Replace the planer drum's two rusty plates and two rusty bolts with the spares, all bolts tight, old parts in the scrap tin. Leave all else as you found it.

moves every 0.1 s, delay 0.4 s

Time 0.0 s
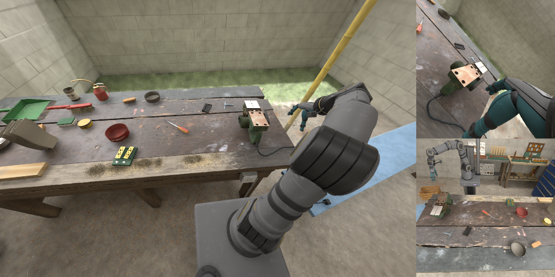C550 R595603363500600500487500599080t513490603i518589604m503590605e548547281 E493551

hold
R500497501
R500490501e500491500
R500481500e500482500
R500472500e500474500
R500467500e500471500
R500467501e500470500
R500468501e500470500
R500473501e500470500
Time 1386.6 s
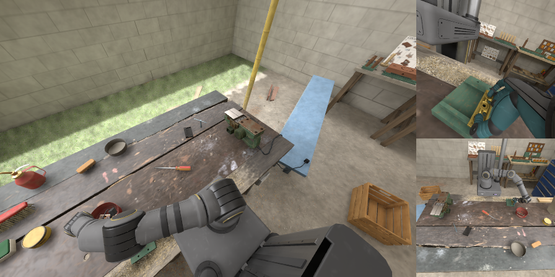C551 R421683258537590523554499416026t514513590i513567591m506536559e452599259 E462552

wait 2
R501500501
R501499501m500501499
R501498501
R501497501
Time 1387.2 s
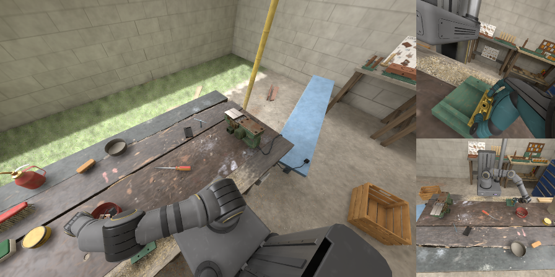C551 R421683258537590523554499416026t514513591i513567591m506536555e452599259 E462552

R501496500
R500495500
R500495500
R500495501
R500495501
R501495501
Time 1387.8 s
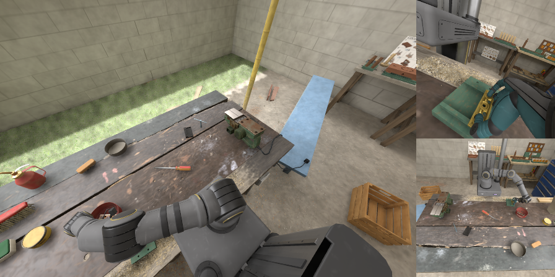C551 R421682258537590523554499416026t514513591i513567591m506537553e452599259 E462552

hold
hold
hold
hold
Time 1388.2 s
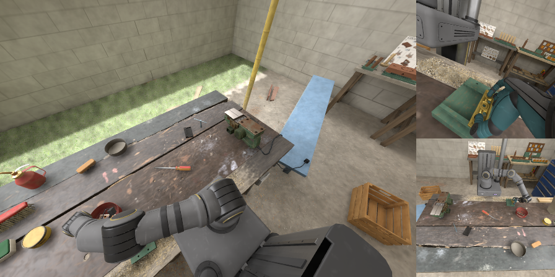C551 R421681258537590523554499416026t514513591i513567591m506537553e453598259 E462552

R500487502
R499476503500501500500t501505499
R498469506500503500500
R498472508500507500500
R497480511500514501500
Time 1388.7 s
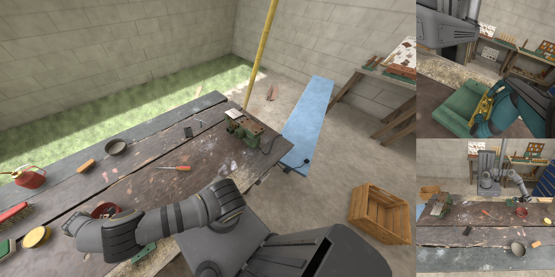C551 R421680258537590523554499416026t514513591i513567591m506537553e453597258 E462552

R496488512500520501500
R496493514500524501500
R495496515500526501500
R496497517499527501500
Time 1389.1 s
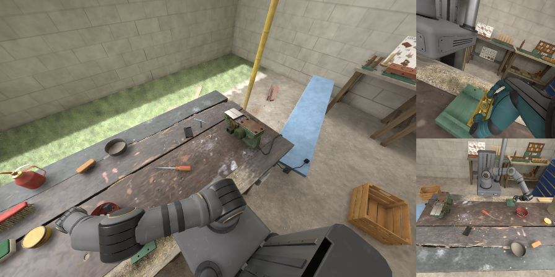C551 R421672259538590522551499414026t515513591i513567591m506537553e454593259 E462552

R495497518499527501500
R495495520499527501500
R495494521500527501500
R496493522500527501500
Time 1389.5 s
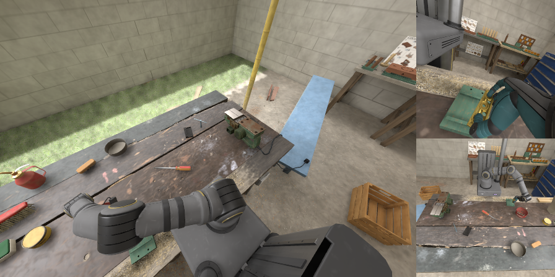C551 R419670263541590512529500404026t515513591i513566591m506537553e454588262 E462552

R496493522500527501500
R496493523500527502500
R497493524500527501500
R497493525501527501500
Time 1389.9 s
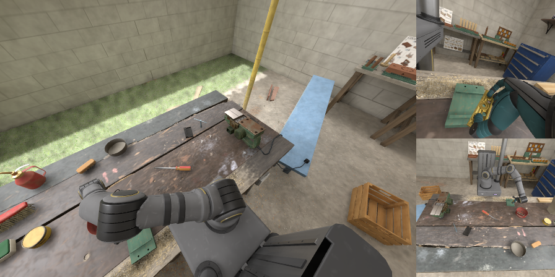C551 R418669268542591500501500400026t515513591i513566591m506537553e454585267 E462552

R498493526501527501500
R498494527501527501500
R499494527501527501500
R499495528500527501500e506489507
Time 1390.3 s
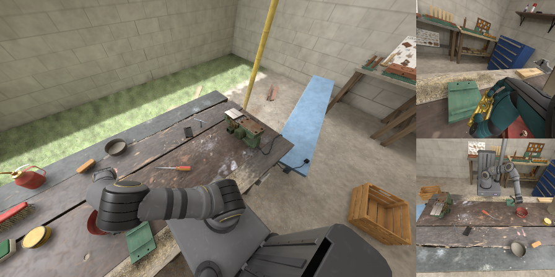C551 R416667274539591488473499404026t515513591i513566591m506537553e455580270 E462552

R500495529500527501500
R501495530501527501500
R502495532501527501500
R503495532501527501500
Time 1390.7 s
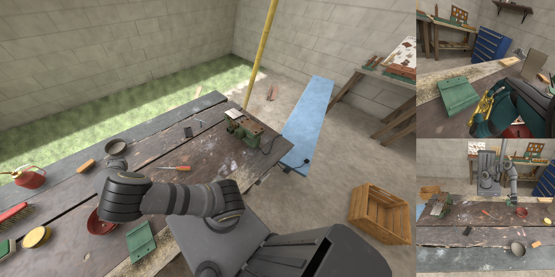C551 R415665281534592479447500415026t515513591i513566591m506537553e457576274 E462552

R504495533501527501500
R505495533501527501500
R506495534501528500500
R507495535501528500500
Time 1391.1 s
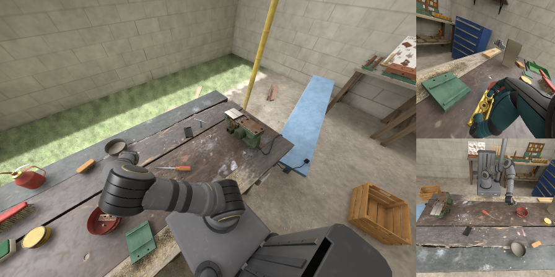C551 R415664290525592471425500434026t515513591i513566591m506537553e459573276 E462552

R508495536501528500500e506492506
R509495537501527500500e506493505
R510495537501527501500
R511495537501527501500
